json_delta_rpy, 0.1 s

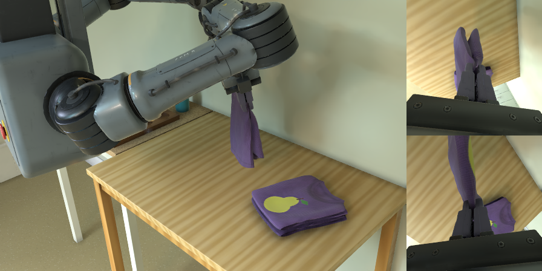R 510 -81 263, 30 13 -94, 90 -37 24, 8. L 568 57 268, 13 -28 -95, 90 -37 23, 8. Base. Camera -162 -980 777, 45 76 -47, 85 -53 -5

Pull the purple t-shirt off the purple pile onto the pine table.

{"right": {"position": {"x": -1.1, "y": 5.1, "z": -2.3}, "rotation": {"roll": 0.3, "pitch": 0.6, "yaw": -0.1}, "grip": 0.07}, "left": {"position": {"x": -0.6, "y": 4.6, "z": -2.2}, "rotation": {"roll": 0.4, "pitch": 0.1, "yaw": -0.3}, "grip": 0.08}}
